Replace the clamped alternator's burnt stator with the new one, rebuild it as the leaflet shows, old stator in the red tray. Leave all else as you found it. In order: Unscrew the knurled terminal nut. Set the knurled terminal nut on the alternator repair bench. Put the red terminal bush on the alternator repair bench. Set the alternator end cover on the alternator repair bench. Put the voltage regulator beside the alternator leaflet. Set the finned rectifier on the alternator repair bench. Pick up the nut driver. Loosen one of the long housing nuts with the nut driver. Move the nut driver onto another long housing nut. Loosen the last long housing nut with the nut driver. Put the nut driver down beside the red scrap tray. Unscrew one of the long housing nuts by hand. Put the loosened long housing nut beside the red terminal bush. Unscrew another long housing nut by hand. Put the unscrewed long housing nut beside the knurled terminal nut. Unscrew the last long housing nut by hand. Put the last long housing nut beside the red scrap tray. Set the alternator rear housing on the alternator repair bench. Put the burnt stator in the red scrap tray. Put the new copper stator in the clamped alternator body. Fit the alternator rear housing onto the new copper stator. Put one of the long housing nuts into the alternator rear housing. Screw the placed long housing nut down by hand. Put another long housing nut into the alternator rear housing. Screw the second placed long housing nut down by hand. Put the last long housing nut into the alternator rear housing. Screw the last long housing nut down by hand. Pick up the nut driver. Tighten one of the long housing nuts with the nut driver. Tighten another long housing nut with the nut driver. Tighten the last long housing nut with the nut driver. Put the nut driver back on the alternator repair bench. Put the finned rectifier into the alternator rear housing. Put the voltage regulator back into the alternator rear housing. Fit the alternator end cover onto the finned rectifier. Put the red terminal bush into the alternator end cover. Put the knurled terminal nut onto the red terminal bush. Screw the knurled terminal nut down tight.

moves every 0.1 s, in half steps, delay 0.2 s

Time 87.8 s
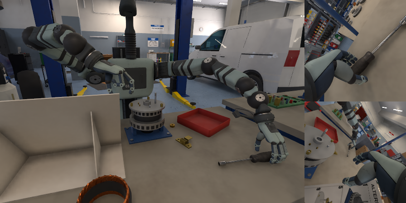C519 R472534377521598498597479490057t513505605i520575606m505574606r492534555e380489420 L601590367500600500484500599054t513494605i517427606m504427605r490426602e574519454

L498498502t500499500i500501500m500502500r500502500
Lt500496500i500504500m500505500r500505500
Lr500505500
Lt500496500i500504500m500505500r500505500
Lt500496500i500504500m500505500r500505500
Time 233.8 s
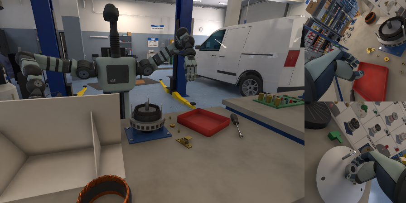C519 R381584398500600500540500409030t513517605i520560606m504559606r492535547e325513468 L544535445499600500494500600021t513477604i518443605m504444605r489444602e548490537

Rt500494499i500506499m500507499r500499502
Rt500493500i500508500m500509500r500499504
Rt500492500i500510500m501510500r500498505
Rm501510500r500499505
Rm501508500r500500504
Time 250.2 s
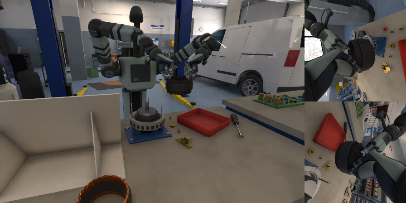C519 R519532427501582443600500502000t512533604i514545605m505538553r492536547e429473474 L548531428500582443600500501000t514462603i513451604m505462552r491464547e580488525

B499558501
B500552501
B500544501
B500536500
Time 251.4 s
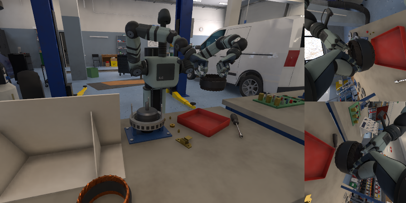C519 R561531442502582443600499502000t512533604i514545605m505538553r492536547e470473489 L589531443501582443600500501000t514463603i514451604m505462552r491464547e621488540

hold
hold
hold
hold
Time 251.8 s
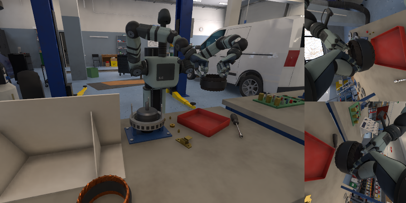C519 R561532442501582443600500502000t512533604i514545605m505538553r492536547e471473489 L590532443500582443600500501000t514463603i514451604m505462552r491464547e621488540

hold
R491512504 L491510504t503464474
R484532503 L482530504
R475554499 L474554501
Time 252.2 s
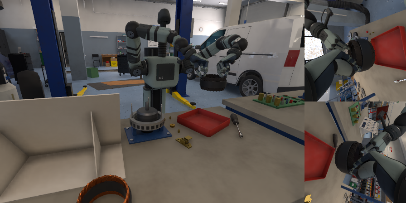C519 R561532442502582443600500502000t512533604i514545605m505538553r492536547e471473489 L590532443501582443600500501000t514463603i514451604m505462552r491464547e621488540

R471568496500502500500 L471568498500502500500
R469582498 L469582498
R473588499 L471588500
R480588502e506544458 L480588502
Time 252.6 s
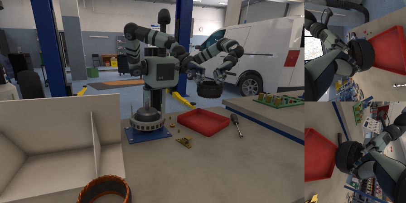C519 R557543442501582443600500502000t512533604i514545605m505538553r492536547e469476485 L586543442500582443600500501000t514463603i514451604m505462552r491464547e622491537

R488584502e512546459 L488582502
R495572503 L493570504
R499558504 L495558505e506538480
R499540504 L497538507e505530485
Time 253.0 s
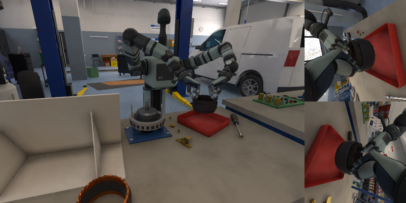C519 R553562441501582443600500501000t512533604i514545605m505538553r492536547e469484477 L582562441500582443600500501000t514463603i514451604m505462552r491464547e624498532

R499528506 L497526507
R499520504 L497518505
R496522503t507534480i508467477r500501500 L496522503t502471482i507533478
R498512502t502513495i502487494r500501500 L496512503t500489496i502513495
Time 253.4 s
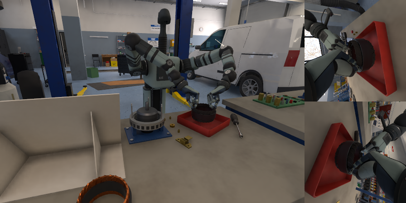C519 R553573441501582443600500501000t512533604i514545605m505538553r492536547e472490473 L582573441500582443600500501000t514463603i514451604m505462552r491464547e625504530

Rt500499500i500501500r500499500 Lt500501500i500499500
Rr500499500
Ri500501500 Li500499500
R496500503500500500500t500501499i500501500 Lt499499499i500499500
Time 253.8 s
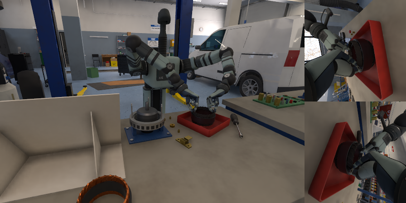C519 R553577441501582443600500501000t513531604i514545605m505538553r492536547e473492472 L582577441500582443600500500000t514465604i513451604m505462552r491464547e625505528

R498502500t500498499i500502499 Lt500501499i500497500
Rt500494500i499507500m500499502r500499502 Lt500502499i500496500
Rt500493500i499508500m500499504r500499504 Lt500503499i500498500
Rt500496501i499505501m500498504r500498505 Lt500502500i500501500
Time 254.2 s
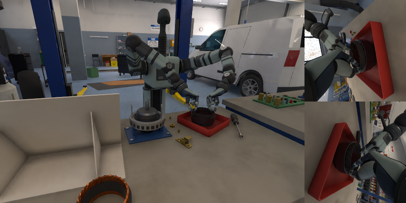C519 R553576441501582443600499501001t512530604i514548605m505538553r492535547e473492472 L582576442500582443600500500000t513467603i514448604m505462552r491464547e625505529

Rm500500505r500499505 Lt500504501i499500500m500501504r500501503
Rr500500504 Lt500506502m500502506r500502505
Rm500501503r500501503 Li500499501m500501503r500502506
Rm500500502 Li500500501m500500505r500501505
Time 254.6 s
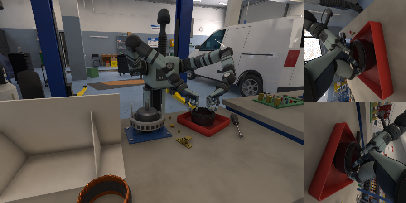C519 R553576441501582443600500501009t512524604i513555605m505536558r492533552e473492472 L582576442500582443600500500002t513470603i513447604m505462553r491464547e625505529

Rt500501500m500500502r500500501 Lr500500504
Lm500500504
Rm500500501 Lt500501500
Rm500500501 L500498500m500500502
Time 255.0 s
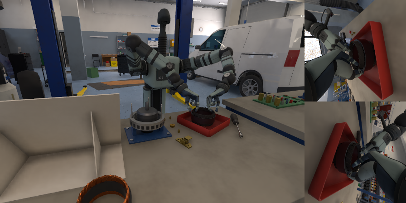C519 R553576441501582443600500501009t512524605i513555606m505537561r492534555e473492472 L582576442500582443600500500007t513474605i513446605m505464559r491466554e625505529

R500498500
L500500500
hold
L498498500
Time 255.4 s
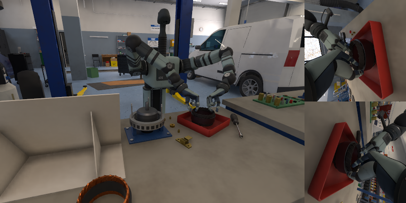C519 R553576441501582443600500501008t512525605i513554606m505537562r492534555e473492472 L582576442500582443600500500008t513475605i513446605m505464562r491466555e625505528

hold
R498488502 L498486502
R498466502 L498466502
R495444503502500500500 L500444500
R487432505505502497500 L501430496500496500500
